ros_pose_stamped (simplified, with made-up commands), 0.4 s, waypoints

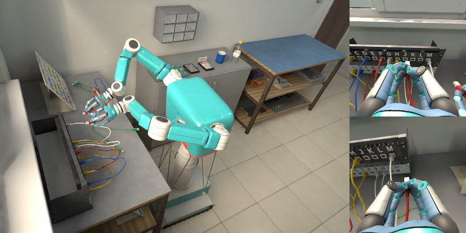R 605 -234 179, 87 11 -48, -30 -66 -69, 3, tips 0 -2 120, 6 0 122, 0 14 122, -17 0 122. L 607 -87 236, 97 9 -23, 23 -68 70, 1, tips 0 -1 120, 7 0 123, 0 -16 122, -15 0 122. Base. Camera 762 906 1164, -41 -63 -66, -89 43 14
right_pose: {position: {x: 0.6053, y: -0.2342, z: 0.1785}, orientation: {x: -0.794, y: 0.330, z: -0.444, w: 0.253}}
right_gripper: {position: 0.0028}
right_thumb: {thumb_x: 0.0000, thumb_y: -0.0024, thumb_z: 0.1202}
right_index: {index_x: 0.0057, index_y: 0.0000, index_z: 0.1224}
right_middle: {middle_x: 0.0000, middle_y: 0.0138, middle_z: 0.1220}
right_ring: {ring_x: -0.0166, ring_y: 0.0000, ring_z: 0.1222}
left_pose: {position: {x: 0.6070, y: -0.0866, z: 0.2358}, orientation: {x: 0.707, y: 0.339, z: 0.582, w: 0.216}}
left_gripper: {position: 0.0014}
left_thumb: {thumb_x: 0.0000, thumb_y: -0.0008, thumb_z: 0.1204}
left_index: {index_x: 0.0067, index_y: 0.0000, index_z: 0.1228}
left_middle: {middle_x: 0.0000, middle_y: -0.0156, middle_z: 0.1222}
left_ring: {ring_x: -0.0149, ring_y: 0.0000, ring_z: 0.1222}
base: {forward: 0.0000, left: 0.0000, turn_left: 0.000}

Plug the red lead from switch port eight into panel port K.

right_pose: {position: {x: 0.6054, y: -0.2342, z: 0.1787}, orientation: {x: -0.794, y: 0.331, z: -0.443, w: 0.253}}
right_gripper: {position: 0.0001}
right_thumb: {thumb_x: 0.0000, thumb_y: 0.0179, thumb_z: 0.1030}
right_index: {index_x: -0.0277, index_y: 0.0000, index_z: 0.0895}
right_middle: {middle_x: 0.0000, middle_y: -0.0202, middle_z: 0.0935}
right_ring: {ring_x: 0.0179, ring_y: 0.0000, ring_z: 0.0947}
left_pose: {position: {x: 0.6160, y: -0.0910, z: 0.1358}, orientation: {x: 0.740, y: 0.344, z: 0.537, w: 0.213}}
left_gripper: {position: 0.0000}
left_thumb: {thumb_x: 0.0000, thumb_y: -0.0221, thumb_z: 0.1018}
left_index: {index_x: -0.0284, index_y: 0.0000, index_z: 0.0888}
left_middle: {middle_x: 0.0000, middle_y: 0.0194, middle_z: 0.0942}
left_ring: {ring_x: 0.0191, ring_y: 0.0000, ring_z: 0.0942}
base: {forward: -0.0006, left: 0.0000, turn_left: 0.000}
